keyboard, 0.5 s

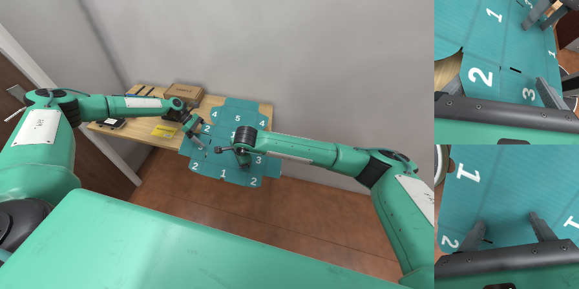R 95 567 380, 1 96 29, -33 -27 91, 80. L -51 555 495, 71 63 -31, -29 -14 -95, 110. Base. Head 15 51. Camera 587, 0 78 63, 100 0 0

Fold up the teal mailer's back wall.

R> d1 f4 w3 k12 j4 x1 L> d16 f11 s6 i5 l3 x1
